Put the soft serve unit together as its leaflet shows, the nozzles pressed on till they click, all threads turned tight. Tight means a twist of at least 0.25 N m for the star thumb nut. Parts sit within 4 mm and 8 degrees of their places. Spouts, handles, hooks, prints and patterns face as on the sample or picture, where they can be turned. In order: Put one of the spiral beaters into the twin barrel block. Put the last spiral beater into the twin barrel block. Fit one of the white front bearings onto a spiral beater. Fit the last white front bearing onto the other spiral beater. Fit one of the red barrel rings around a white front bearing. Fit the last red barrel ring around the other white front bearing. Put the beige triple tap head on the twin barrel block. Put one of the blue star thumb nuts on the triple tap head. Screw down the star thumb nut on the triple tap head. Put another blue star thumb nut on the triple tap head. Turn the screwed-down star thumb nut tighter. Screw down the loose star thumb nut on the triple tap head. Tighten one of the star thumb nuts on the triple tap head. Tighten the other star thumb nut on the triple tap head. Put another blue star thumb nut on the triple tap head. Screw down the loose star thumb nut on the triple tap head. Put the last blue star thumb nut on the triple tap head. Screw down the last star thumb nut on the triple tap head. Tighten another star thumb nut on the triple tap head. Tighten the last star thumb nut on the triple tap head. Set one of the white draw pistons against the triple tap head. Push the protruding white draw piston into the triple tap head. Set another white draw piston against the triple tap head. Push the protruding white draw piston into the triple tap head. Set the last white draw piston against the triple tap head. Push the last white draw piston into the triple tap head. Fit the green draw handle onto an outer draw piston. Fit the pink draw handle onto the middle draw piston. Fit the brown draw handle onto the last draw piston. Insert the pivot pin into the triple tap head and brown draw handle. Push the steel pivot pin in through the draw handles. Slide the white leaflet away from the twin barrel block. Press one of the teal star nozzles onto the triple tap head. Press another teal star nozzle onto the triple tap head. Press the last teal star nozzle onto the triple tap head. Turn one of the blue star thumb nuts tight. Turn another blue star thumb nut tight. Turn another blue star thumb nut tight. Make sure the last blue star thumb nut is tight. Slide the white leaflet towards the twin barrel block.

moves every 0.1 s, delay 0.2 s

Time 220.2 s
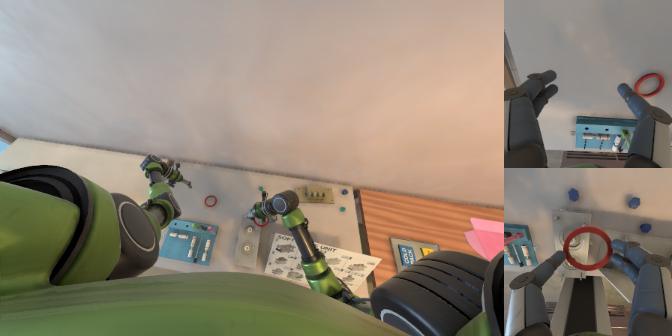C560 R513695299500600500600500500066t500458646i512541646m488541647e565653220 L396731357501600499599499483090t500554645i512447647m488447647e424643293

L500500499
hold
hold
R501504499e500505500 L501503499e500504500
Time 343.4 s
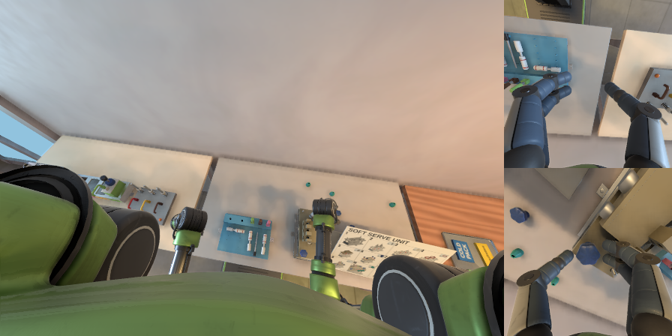C559 R588720310500600500415500447042t500470645i512529647m488529646e552653218 L435695288500600500401500517048t500533645i512468646m488468647e440636199

Rt500510500i500494500m500489500
Rt500499499i500499499m500496500
Rt500513495i500489496m500492497
Rt500526488i500479492m500482493
Rt500529487i500477491m500481492
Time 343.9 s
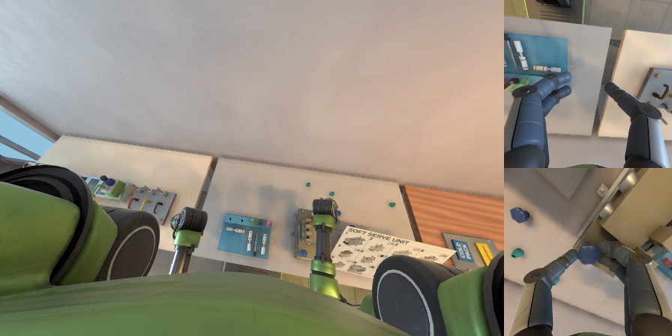C559 R588720310500600500415500447027t500477646i512521647m488521647e552653218 L435695288500600500401500517048t500533645i512468646m488468647e440636199

R500499500500503500500t500526489i500481493m500483494
R499499499500519500500t500527488i500480492m500481493
R499499499500538500500t500529486i500477490m500479491
R499499499500553500500t500532484i500475489m500476490
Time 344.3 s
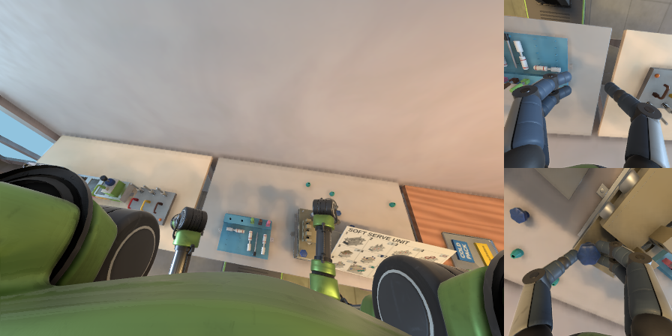C559 R588720310500600500415500448024t500478645i512519646m488520646e552653218 L435695288500600500401500517048t500533645i512468646m488468647e440636199

R500499500500561500500t500533482i500474488m500476489
R500499500500564499500t500533483i500474489
R499499500500565499500
R499499500500565499500
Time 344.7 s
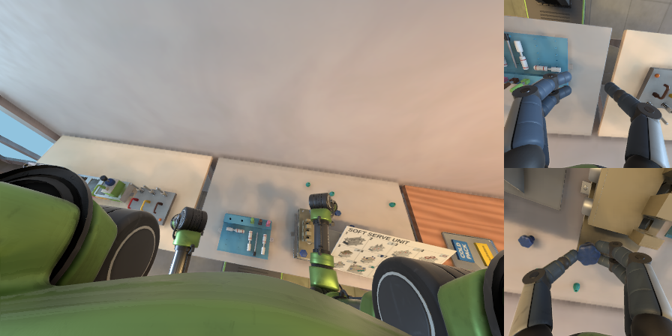C559 R588721310499600500400499491023t500479644i512519646m488519646e554654224 L435695288500600500401500517048t500533645i512468646m488468647e440636199

R500499500500562499500
R500498501499546499500
R500498501499528499500
hold
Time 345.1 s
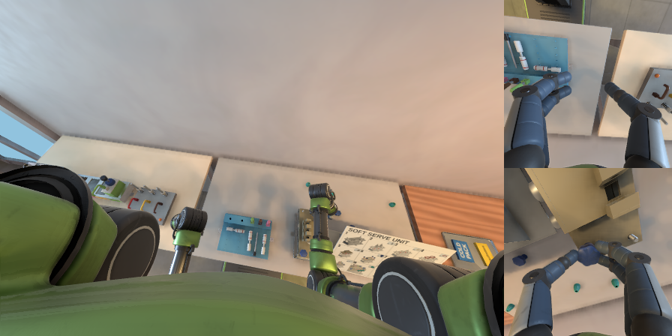C559 R588721310499600501417499556022t500479644i512517646m488520646e556655236 L435695288500600500401500517048t500533645i512468646m488468647e440636200

R501499501
Ri500477490m500474489
hold
R500500500500500500500
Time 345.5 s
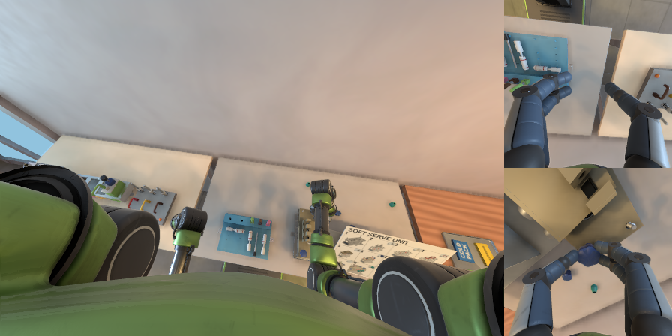C559 R588721309500600500431500573022t500479644i512517646m488520646e557655239 L435695288500600500401500517048t500533645i512468646m488468647e440636199

hold
hold
hold
R500500500500500500500
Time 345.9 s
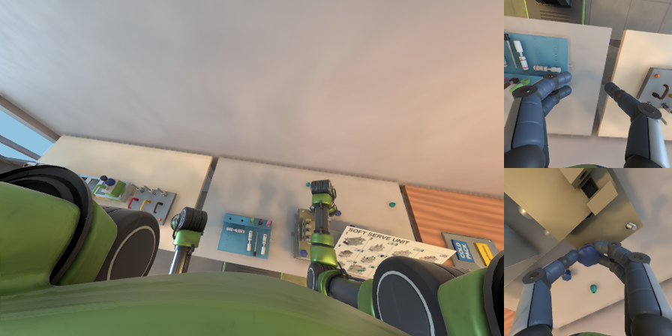C559 R588721309500600500430500572022t500479644i512517646m488520646e557655239 L435695288500600500401500517048t500533645i512468646m488468647e440636199

hold
hold
hold
Rt500523490i500483493m500481493
